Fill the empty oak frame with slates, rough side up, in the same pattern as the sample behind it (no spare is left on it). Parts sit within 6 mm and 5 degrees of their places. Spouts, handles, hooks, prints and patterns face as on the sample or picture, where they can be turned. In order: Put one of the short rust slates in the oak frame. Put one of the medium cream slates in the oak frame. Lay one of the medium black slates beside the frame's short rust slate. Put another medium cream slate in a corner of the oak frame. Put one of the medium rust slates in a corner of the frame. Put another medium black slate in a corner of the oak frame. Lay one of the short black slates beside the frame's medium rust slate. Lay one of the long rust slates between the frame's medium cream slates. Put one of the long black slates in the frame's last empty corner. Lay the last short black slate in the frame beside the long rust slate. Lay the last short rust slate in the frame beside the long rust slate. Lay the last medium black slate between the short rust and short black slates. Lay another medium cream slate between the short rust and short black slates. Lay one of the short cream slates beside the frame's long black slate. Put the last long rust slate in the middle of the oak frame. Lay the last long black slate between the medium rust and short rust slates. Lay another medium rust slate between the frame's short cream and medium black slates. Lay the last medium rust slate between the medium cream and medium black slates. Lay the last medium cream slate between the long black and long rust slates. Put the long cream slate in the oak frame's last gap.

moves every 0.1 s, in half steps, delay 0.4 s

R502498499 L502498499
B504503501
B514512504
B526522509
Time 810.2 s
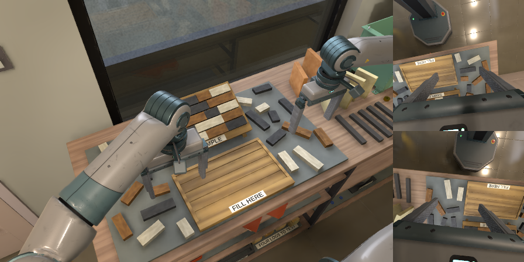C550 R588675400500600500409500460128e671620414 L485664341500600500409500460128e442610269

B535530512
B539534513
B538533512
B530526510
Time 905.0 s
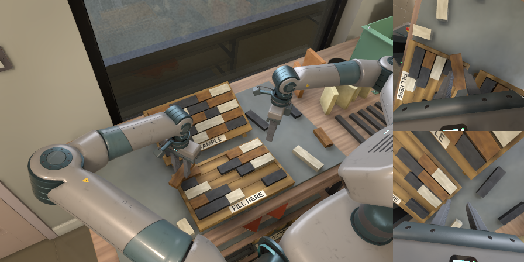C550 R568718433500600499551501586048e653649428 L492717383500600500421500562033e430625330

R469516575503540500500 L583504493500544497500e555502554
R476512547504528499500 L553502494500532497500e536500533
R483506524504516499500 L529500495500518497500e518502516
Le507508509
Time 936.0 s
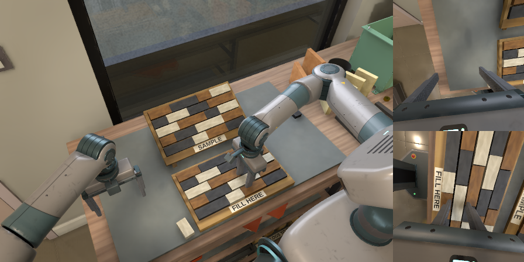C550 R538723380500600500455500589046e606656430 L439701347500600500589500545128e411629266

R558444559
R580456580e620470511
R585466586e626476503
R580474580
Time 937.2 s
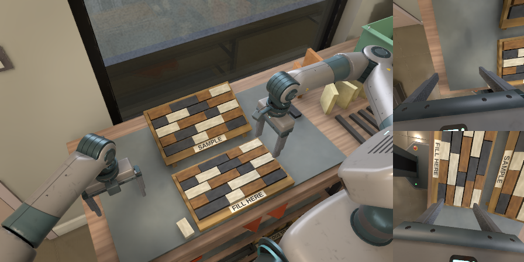C550 R558702401500600500455500589128e637642432 L439701347500600500589500545128e411629266

hold
hold
hold
hold
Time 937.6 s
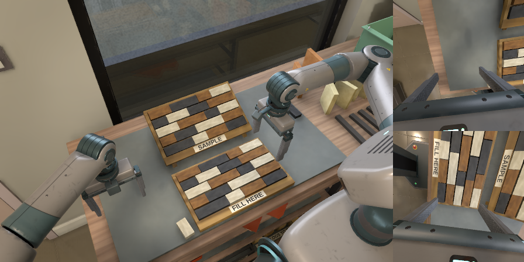C550 R558703401500600500455500589128e637642432 L439701347500600500589500545128e411629266

hold
hold
hold
hold
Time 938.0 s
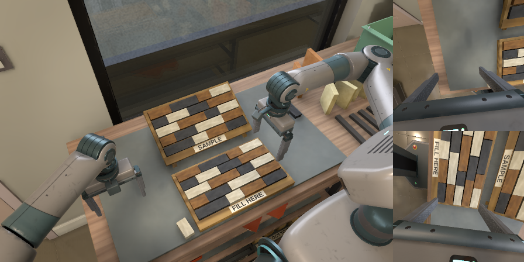C550 R558703401500600500455500589128e637642432 L439701347500600500589500545128e411629266

hold
hold
hold
hold
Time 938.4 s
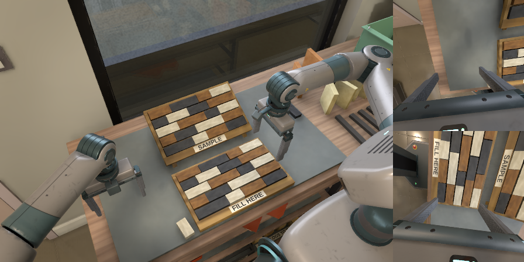C550 R558703401500600500455500589128e637642432 L439701347500600500589500545128e411629266

done
